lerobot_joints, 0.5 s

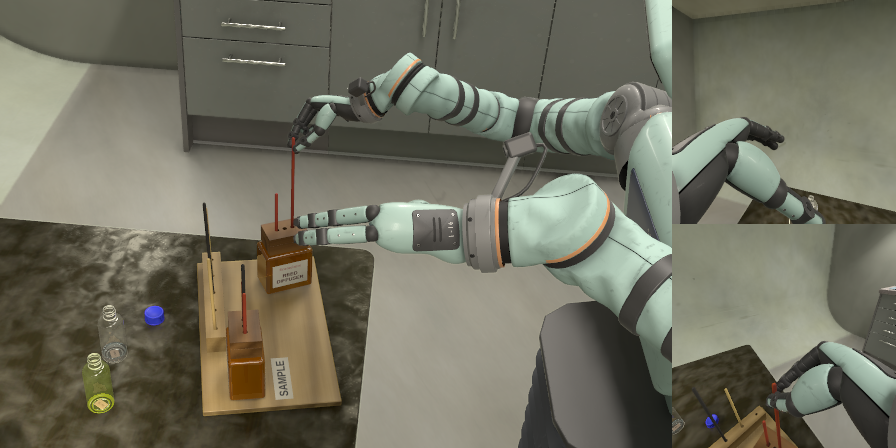R joints 28 56 -2 121 59 -96 131, 552 -337 1032, 58 43 -69, 58 -81 -1, 0, tips 13 32 105, 13 47 106, 5 37 61. L joints 31 119 12 130 84 -53 134, 458 245 1310, 62 -57 -54, -77 -54 -33, 81, tips 13 10 103, 18 -89 104, 3 -89 105. Torso joints 241. Camera 451 961 1843, 2 -80 -60, -100 -5 3
{"right_j1.pos": 27.6, "right_j2.pos": 55.7, "right_j3.pos": -2.3, "right_j4.pos": 120.6, "right_j5.pos": 58.7, "right_j6.pos": -96.4, "right_j7.pos": 131.4, "right_grip.pos": 0, "right_thumb_x.pos": 12.6, "right_thumb_y.pos": 31.7, "right_thumb_z.pos": 105.0, "right_index_x.pos": 13.4, "right_index_y.pos": 47.3, "right_index_z.pos": 105.7, "right_middle_x.pos": 5.4, "right_middle_y.pos": 36.7, "right_middle_z.pos": 61.3, "left_j1.pos": 30.8, "left_j2.pos": 119.1, "left_j3.pos": 11.6, "left_j4.pos": 129.7, "left_j5.pos": 84.1, "left_j6.pos": -52.7, "left_j7.pos": 134.1, "left_grip.pos": 100, "left_thumb_x.pos": 12.7, "left_thumb_y.pos": 10.3, "left_thumb_z.pos": 103.3, "left_index_x.pos": 17.8, "left_index_y.pos": -89.0, "left_index_z.pos": 104.3, "left_middle_x.pos": 3.4, "left_middle_y.pos": -89.5, "left_middle_z.pos": 105.3, "t1.pos": 240.8}

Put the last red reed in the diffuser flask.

{"right_j1.pos": 24.7, "right_j2.pos": 54.1, "right_j3.pos": -3.1, "right_j4.pos": 120.1, "right_j5.pos": 54.3, "right_j6.pos": -92.5, "right_j7.pos": 129.8, "right_grip.pos": 0, "right_thumb_x.pos": 12.7, "right_thumb_y.pos": 32.7, "right_thumb_z.pos": 104.0, "right_index_x.pos": 13.5, "right_index_y.pos": 45.9, "right_index_z.pos": 105.3, "right_middle_x.pos": 5.3, "right_middle_y.pos": 36.7, "right_middle_z.pos": 61.0, "left_j1.pos": 30.8, "left_j2.pos": 119.1, "left_j3.pos": 11.6, "left_j4.pos": 129.7, "left_j5.pos": 84.1, "left_j6.pos": -52.7, "left_j7.pos": 134.1, "left_grip.pos": 100, "left_thumb_x.pos": 12.7, "left_thumb_y.pos": 10.2, "left_thumb_z.pos": 103.3, "left_index_x.pos": 17.8, "left_index_y.pos": -89.0, "left_index_z.pos": 104.3, "left_middle_x.pos": 3.4, "left_middle_y.pos": -89.4, "left_middle_z.pos": 105.3, "t1.pos": 240.8}
